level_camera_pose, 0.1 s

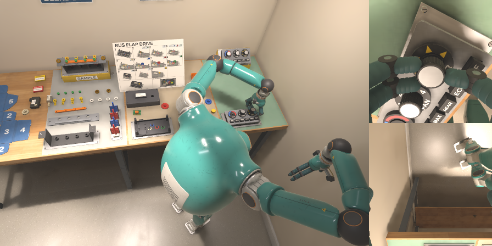R 619 972 408, 0 100 0, -97 0 -24, 126, tips 0 -75 146, 12 74 147, -12 74 147. L 505 1157 877, -1 100 4, 55 4 -84, 21, tips 0 21 129, 12 -17 131, -12 -17 130. Base. Camera 1217, 7 83 55, 100 -8 0
R655743352500600500403500476126t500500500i500500500m500500500 L626789469499600504555504416021t500500500i500500500m500500500 B500500500

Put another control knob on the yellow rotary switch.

L626790469499600504555504416006t500495499i500507496m500505498
